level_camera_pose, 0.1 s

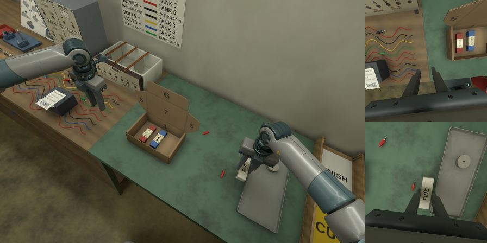R 330 713 314, 0 100 0, 90 0 -44, 33. L -303 644 544, 0 100 1, 88 0 -47, 36. Base. Camera 1687, 8 80 60, 100 -10 0
R583678328500600500590500456033 L424661386500600501588500453036 B500500500

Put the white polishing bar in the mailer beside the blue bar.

R565676333500600500589500455023
